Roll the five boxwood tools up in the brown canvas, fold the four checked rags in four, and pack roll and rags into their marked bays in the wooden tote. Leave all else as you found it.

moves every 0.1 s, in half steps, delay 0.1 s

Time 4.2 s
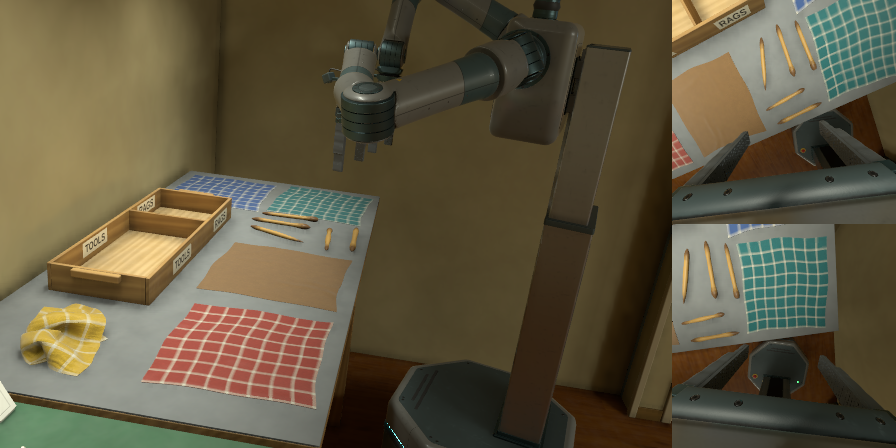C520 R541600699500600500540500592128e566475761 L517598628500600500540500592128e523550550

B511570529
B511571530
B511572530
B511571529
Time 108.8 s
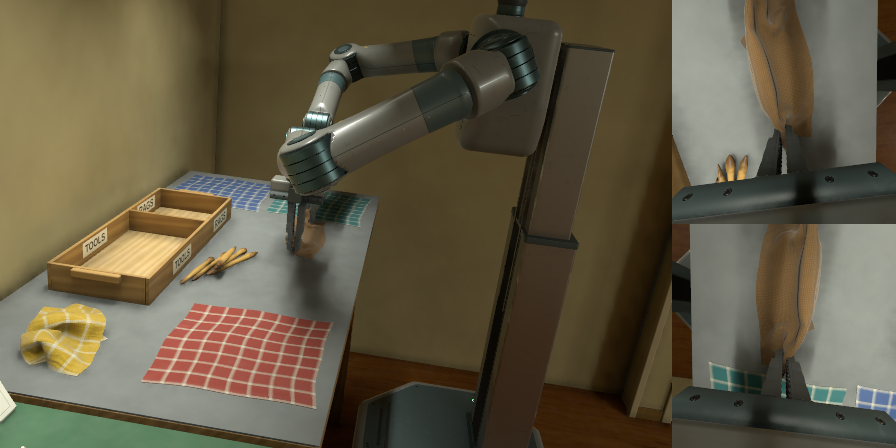C520 R497649666500600500401500514007e516545740 L489649611500600500599500486007e499571528

L500500500
hold
hold
R500500500500500500533 L500498500500500500532
hold
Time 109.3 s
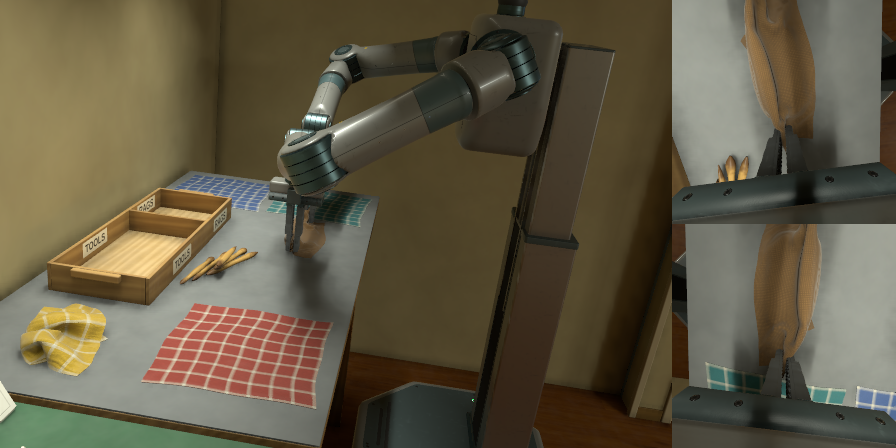C520 R496650666500600500401500514007e516546740 L489650611500600500599500486007e499571528

hold
R503498500
hold
hold
hold
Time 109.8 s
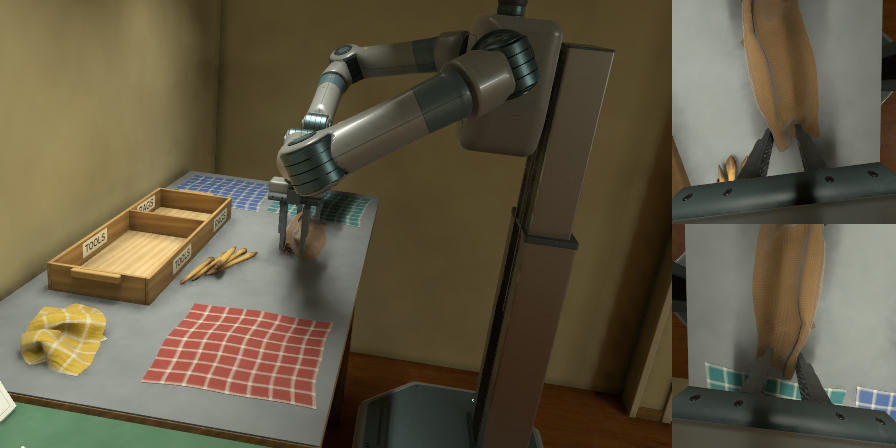C520 R496650666500600500401500514040e516546740 L489650611500600500599500486039e499571528

R506480494500500500497 L506482503499500501497
R510464490500500500490 L514466505499500501489
R526452484500500500491 L530454506
R543454483500500500492 L545454505500500500493
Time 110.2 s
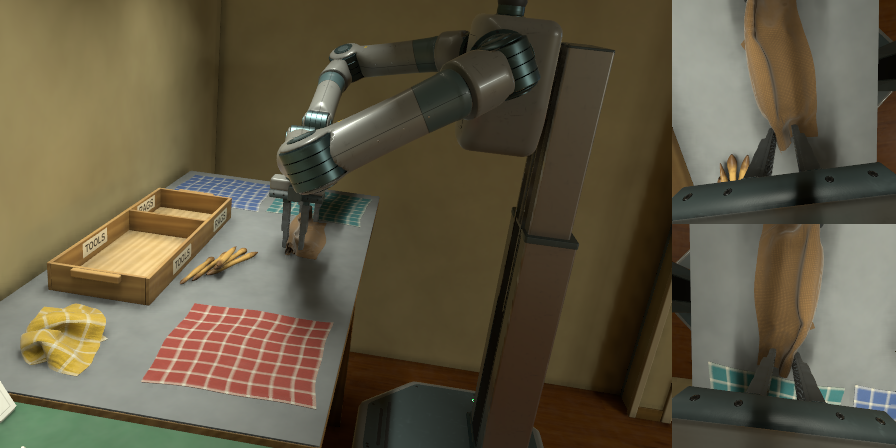C520 R497647665500600500401500514029e516545740 L489647612500600500599500486028e499571528

R556470484 L558468500
R558484486e500498500 L559484496
R544496492 L545494496
R527500495
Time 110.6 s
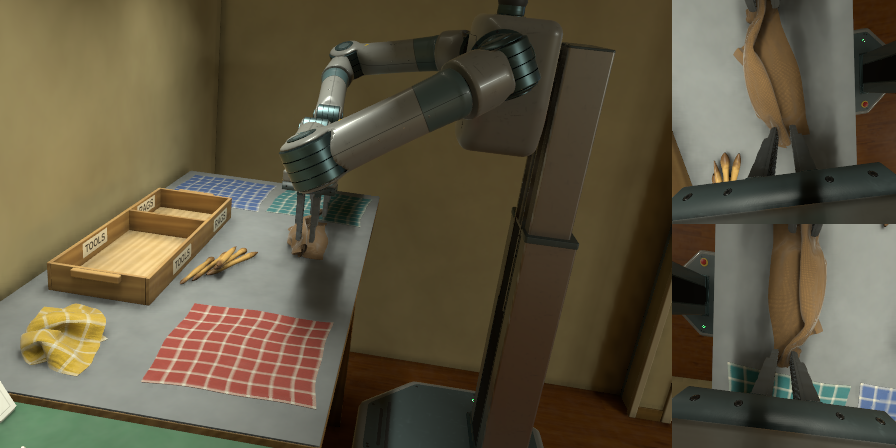C520 R504643663500600500401500514022e516543741 L497643612500600500599500486021e499570528

hold
L506500500
hold
R503498500
hold
